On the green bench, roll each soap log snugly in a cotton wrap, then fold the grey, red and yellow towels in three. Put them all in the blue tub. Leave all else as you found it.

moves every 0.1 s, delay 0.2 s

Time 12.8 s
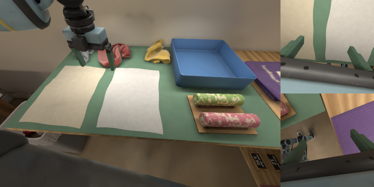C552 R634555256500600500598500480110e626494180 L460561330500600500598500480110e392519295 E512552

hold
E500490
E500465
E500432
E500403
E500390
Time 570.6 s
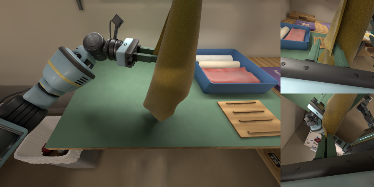C548 R523485318447585500561537430003e589489273 L517541328598504480480500402032e412568288 E500548

L500500499500500500496
L499500497
L499500496500500500496
L499500495
L499500495500500500496
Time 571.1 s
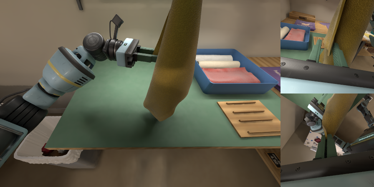C548 R523485318447585500561537430003e589489273 L517541327598504480480500402024e412568287 E500548

L499500496e495498499
L499500498500500500496
hold
L500500500500500500496
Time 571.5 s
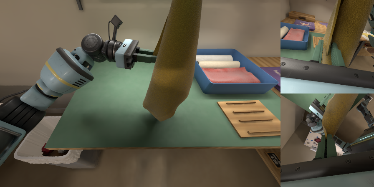C548 R523485318447585500561537430003e589489273 L516541325598504481481500402016e410568287 E500548

hold
L500500500500500500497
hold
L500500500500500500497
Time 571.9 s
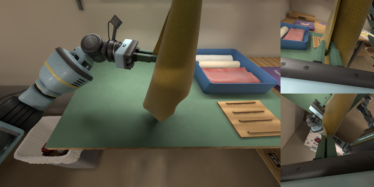C548 R523485318447585500561537430003e589489273 L516541325598504481481500402008e410568287 E500548

hold
L500500500500500500497
hold
hold
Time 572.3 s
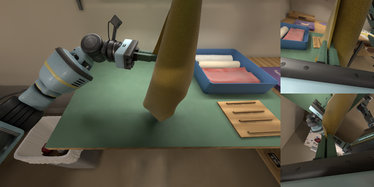C548 R523485318447585500561537430003e589489273 L516541325598504481481500402003e410568287 E500548

L500500500500500500505
hold
hold
hold
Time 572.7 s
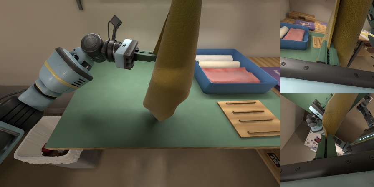C548 R523485318447585500561537430003e589489273 L516541325598504481481500402003e410568287 E500548

hold
hold
hold
hold
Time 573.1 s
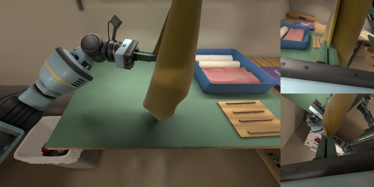C548 R523485318447585500561537430003e589489273 L516541325598504481481500402003e410568287 E500548

hold
hold
hold
hold
